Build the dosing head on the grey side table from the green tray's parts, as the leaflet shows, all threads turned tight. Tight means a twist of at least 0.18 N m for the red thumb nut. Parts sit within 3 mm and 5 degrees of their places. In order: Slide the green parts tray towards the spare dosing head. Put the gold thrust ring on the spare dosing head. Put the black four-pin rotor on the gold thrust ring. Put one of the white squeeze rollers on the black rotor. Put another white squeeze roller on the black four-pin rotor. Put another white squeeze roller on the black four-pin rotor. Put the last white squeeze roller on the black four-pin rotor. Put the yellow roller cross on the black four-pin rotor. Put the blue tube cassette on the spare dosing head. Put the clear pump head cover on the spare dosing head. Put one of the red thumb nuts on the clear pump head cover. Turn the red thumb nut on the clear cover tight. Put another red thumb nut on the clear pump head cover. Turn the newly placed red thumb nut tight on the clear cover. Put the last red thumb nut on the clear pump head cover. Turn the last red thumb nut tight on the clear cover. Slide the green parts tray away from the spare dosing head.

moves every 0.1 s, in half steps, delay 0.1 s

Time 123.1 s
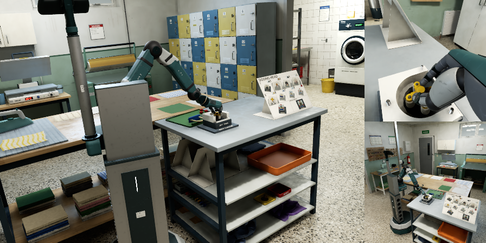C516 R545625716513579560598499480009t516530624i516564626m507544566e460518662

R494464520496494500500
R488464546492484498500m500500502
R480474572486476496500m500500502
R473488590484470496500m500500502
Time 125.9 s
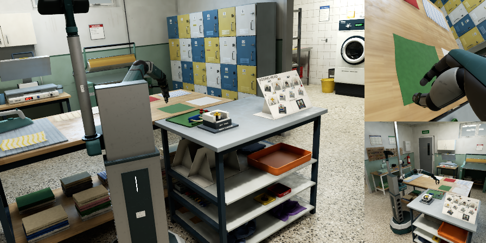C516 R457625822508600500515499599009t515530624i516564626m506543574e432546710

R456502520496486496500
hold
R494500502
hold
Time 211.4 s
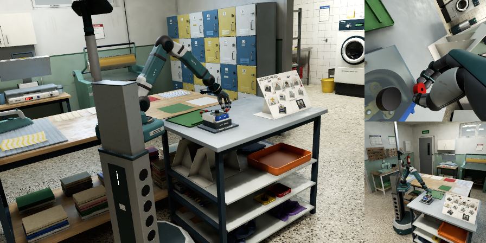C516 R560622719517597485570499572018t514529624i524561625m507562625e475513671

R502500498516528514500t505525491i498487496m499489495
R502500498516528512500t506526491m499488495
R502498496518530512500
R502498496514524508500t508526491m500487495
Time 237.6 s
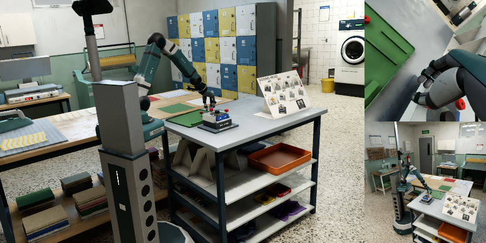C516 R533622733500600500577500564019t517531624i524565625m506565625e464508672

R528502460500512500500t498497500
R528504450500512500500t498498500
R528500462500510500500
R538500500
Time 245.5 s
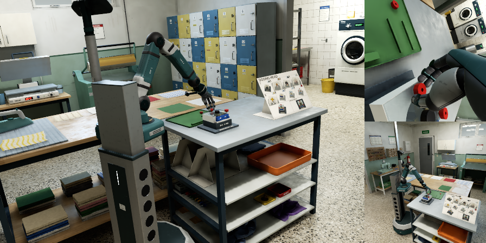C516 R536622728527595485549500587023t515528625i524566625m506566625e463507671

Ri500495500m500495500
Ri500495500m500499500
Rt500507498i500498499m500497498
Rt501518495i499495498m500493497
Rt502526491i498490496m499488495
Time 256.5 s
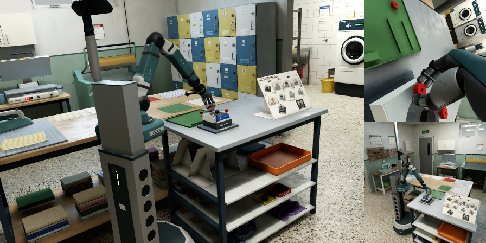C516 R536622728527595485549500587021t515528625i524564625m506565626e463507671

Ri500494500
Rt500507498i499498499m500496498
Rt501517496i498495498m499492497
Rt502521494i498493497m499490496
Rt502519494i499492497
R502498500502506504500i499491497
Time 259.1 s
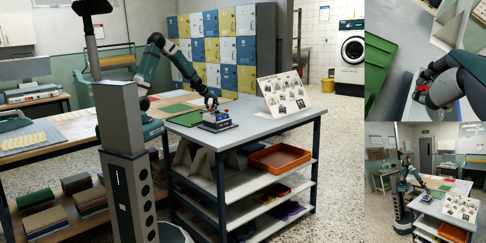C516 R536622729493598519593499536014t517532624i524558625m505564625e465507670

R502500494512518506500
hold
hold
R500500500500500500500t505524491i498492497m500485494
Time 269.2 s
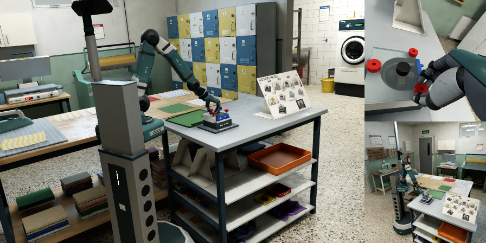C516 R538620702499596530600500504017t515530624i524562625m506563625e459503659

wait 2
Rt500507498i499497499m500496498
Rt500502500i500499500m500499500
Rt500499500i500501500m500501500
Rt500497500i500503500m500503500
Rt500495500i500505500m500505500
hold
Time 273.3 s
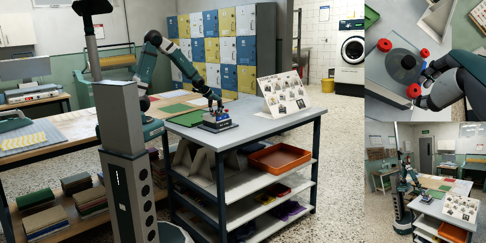C516 R541621702500600500590500543024t510525625i524564625m506565626e462504660

R478500536500492500500t507505499i500501500
R464502514502494500500t506508499
R470500486502500500500t503506499
R500498466500508500500t500501500
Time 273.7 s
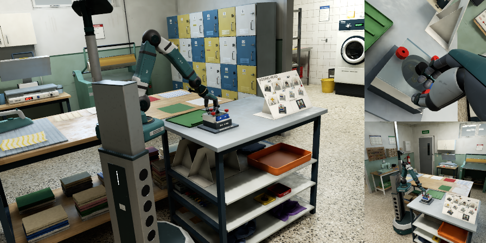C516 R535621707500600500588500548021t517529624i524565625m506565626e459504661

R520502452500512500500t498499500m500498499
R516502440500514500500m499494498
R520500460500512500500m499494497
R538502496500504502500i499493499m500498499
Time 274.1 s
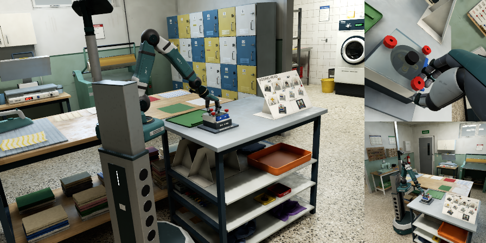C516 R537621698500600500592499540025t515529624i525572626m507565625e458503659

R534502524498496500500i499492499
R500502532500492500500i500498500m500501501
R478498536500490500500
R480498542500490500500t505502500i500501500
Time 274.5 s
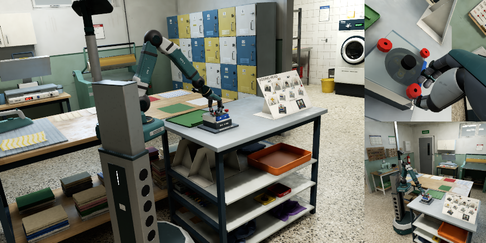C516 R540621702500600500591500542024t509526624i524564625m507565625e462504660

R480500534500492500500t508505500
R464500514502494500500t507508499
R470500488502500500500t504507499
R500500468500508500500t500501500
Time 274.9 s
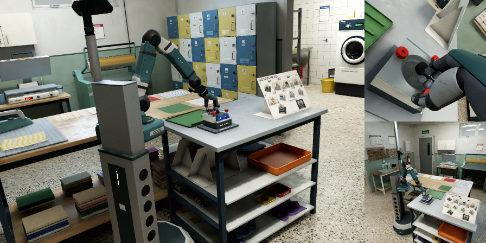C516 R535621706500600500588500547021t517529624i524565625m506565626e459504661

R520502452500512500500t498499500
R516502440500514500500m499494498
R520500460500510500500m499494498
R538502496m500498499
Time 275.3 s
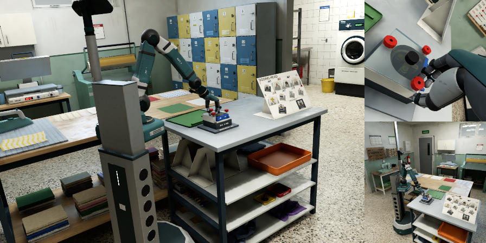C516 R537621698500600501592499540025t515529624i525572627m506565625e458503659

R534502524500498502500i499493498m500501500
R500502532500492500500i500498499
R478498536500490500500
R480498542500488500500t505502500
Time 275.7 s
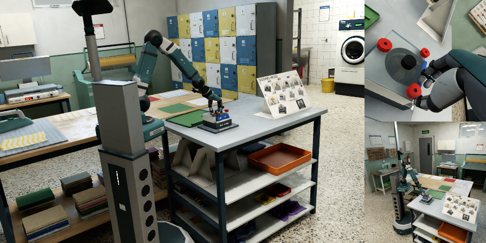C516 R540621702500600500591500542024t509526624i524564625m506565625e462504661

R480500534500490500500t508505500i500501501
R464500514t507508499
R470500488502500500500t504507499
R500500468500508500500t500501500
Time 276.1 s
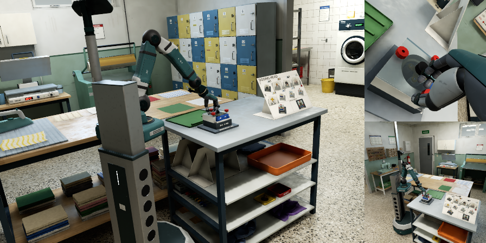C516 R535621706500600500588500547022t517529624i524565626m506566625e459504661

R520502452500512500500t498499501
R516502440500514500500m499494499
R520500460500510500500t499499500m500493499
R540500496i498493498m500498499
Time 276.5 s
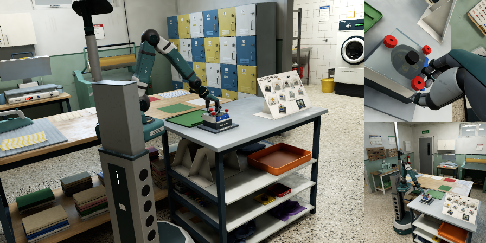C516 R537621698500600500592499540025t516529625i525573627m506566625e458503659

R534502524500498500500i498492498
R500502532500492500500i499498499m500501500
R476500536500490500500
R480500542500490500500t505502500i501501501
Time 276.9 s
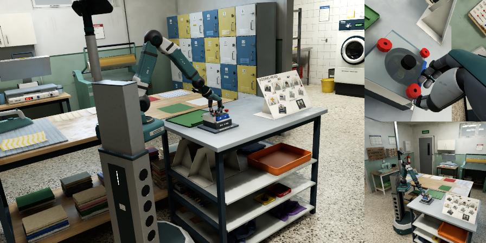C516 R541621702500600500591500543024t510526624i523564625m506565625e462504661

R480502534500492500500t507505500
R464500514500492500500t507508499
R470498488500500500500t504507499
R500498468500508500500t500501499
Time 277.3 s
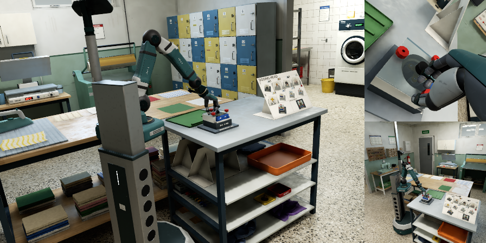C516 R535621706500600500588500548021t517529624i524565626m506565625e460504661

R520502452500514500500t498499500
R516502440500514500500
R520500460500510500500m499494498
R538502496i498493498m500498499
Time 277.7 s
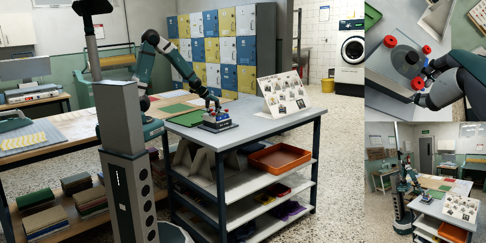C516 R537621698500600500592499540025t516529624i526572627m507566625e458503659

R534502524500498502500i498492498m500500501
R500502532500492500500i499498499m500501500
R478498536500490500500m500501500
R480498542500490500500t505502500i500501500
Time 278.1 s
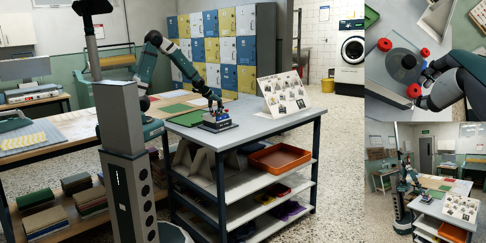C516 R540622702500600500591500542024t510526624i523564625m506565625e462505661

R480500534500490500500t507505500
R464502514t507508499
R470500488502500500500t504507499
R500498468500508500500t500501500
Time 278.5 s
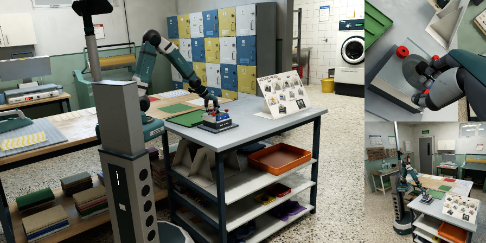C516 R534622706500600500588500547021t517529624i523565625m506566625e460504662

R520500452500512500500t498499500
R516502440500514500500m499494498
R520500460500510500500m499494498
R538502496i499493499m500498500
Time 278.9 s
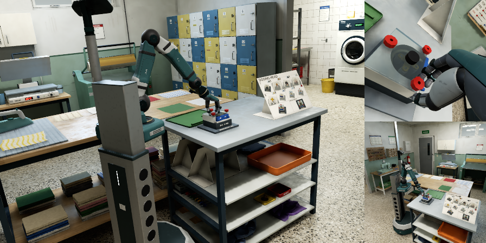C516 R537621698500600500592500540025t516529624i525572626m506566625e458503659

R534502524500498500500i499493499m500500501
R500502532500492500500i500498500
R478500534500490500500
R480500542500490500500t505502500i500501500
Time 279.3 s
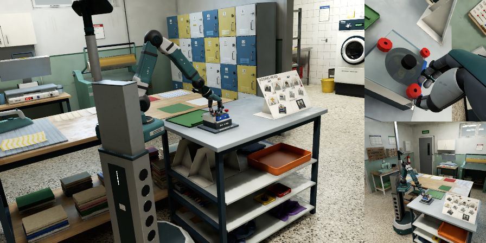C516 R540622702500600500591500542024t509526624i524564625m506565625e462505661

R494500538500492500500t508505500
R500500522
Rt505509499
Rt502507499
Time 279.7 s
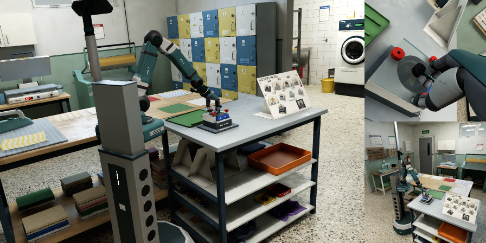C516 R539622707500600500589500547023t517527625i523564625m506565626e462505662

Rt500503500
Rt498499500
R496500500t497497500
R476500496500498500500i501502501
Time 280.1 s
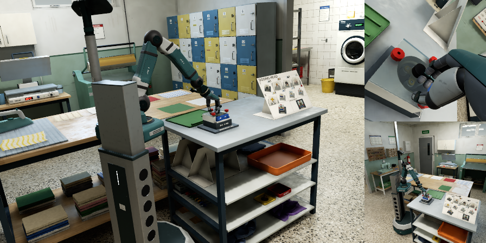C516 R539622707500600500589500546019t517531624i523564625m506565626e462505662

R462500488
R482500472500504500500
R514500460500510500500i500499500
R522504446500514502500
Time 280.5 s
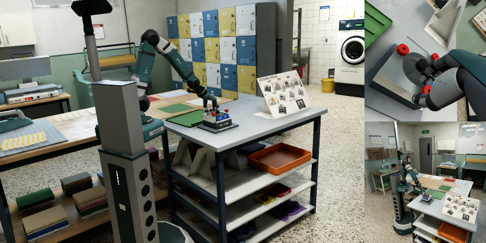C516 R535621704500600500589499545025t515528624i524566626m507570627e458503661

R516502446500514502500m499494497
R528500478m500495498
R540502512498500500500i498492498m500499500
R520502530498494500500
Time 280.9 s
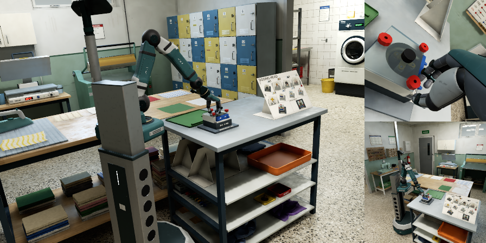C516 R540622698500600501592500539022t515528624i525567626m506564625e460504659

R488502532500490500500i499499499m500501500
R478498538500490498500i500501500m500501500
R482500540500490498500t507504500
R472502526500492500500t508507500
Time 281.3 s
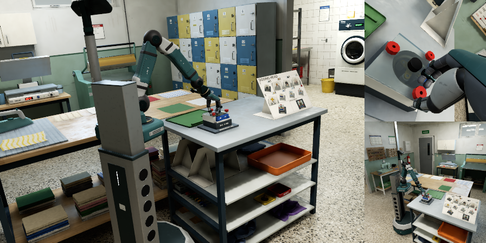C516 R539622705500600500589500545028t510522625i524565625m506565625e462505661

R462500502t506509499
R482498476502504500500t502504499
R512500460500512500500t499500500
R522502446500514502500
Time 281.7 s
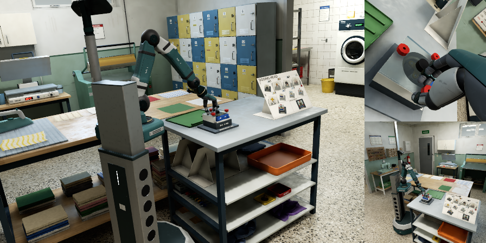C516 R535622704500600500589499546022t517530624i524565625m507570627e459504661

R518502446500514500500m499493498
R528500476t499499500
R540502512500500500500i498493499m500499500
R520502530498494500500i499495499
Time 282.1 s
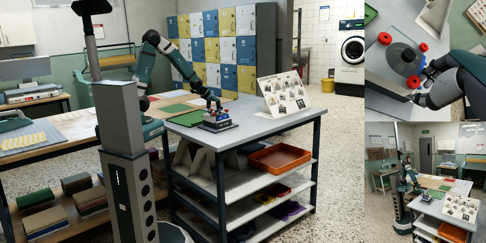C516 R540622698500600501592500539022t516529624i524567625m506564625e460504659

R488500534500490500500i500499500
R476498538500490500500m500501500
R480500540500490500500t507504500
R472500526500492500500t509507499i500501500
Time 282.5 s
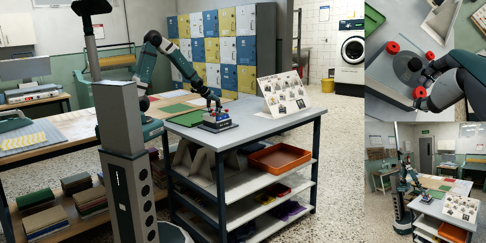C516 R539622705500600500589500545028t510522625i524564625m506565625e462505661

R464498502t508509499
R482500476502504500500t501503500
R512500460500512500500t498500500
R522502446500514502500m499496499
